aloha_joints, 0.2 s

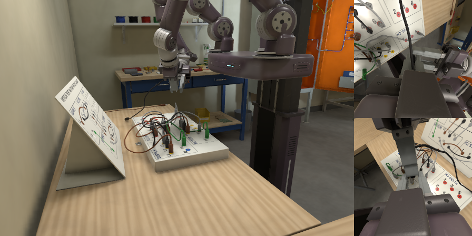R joints 10 45 21 141 -57 -67 -28, 329 -64 1019, 41 71 -58, 87 -50 0, 29. L joints -20 33 20 105 56 44 -59, 341 -46 1036, -29 -50 -81, -40 -71 58, 12. Torso joints 836. Base. Camera 635 876 1210, -29 -90 -31, -95 32 -3
[-0.342, 0.582, 0.355, 1.838, 0.970, 0.764, -1.028, 0.12, 0.181, 0.788, 0.359, 2.467, -0.989, -1.171, -0.484, 0.31, 0.836, 0.000, 0.000, 0.000]

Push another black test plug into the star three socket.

[-0.343, 0.583, 0.354, 1.837, 0.968, 0.764, -1.026, 0.00, 0.182, 0.789, 0.360, 2.466, -0.991, -1.172, -0.484, 0.38, 0.836, 0.000, 0.000, 0.000]
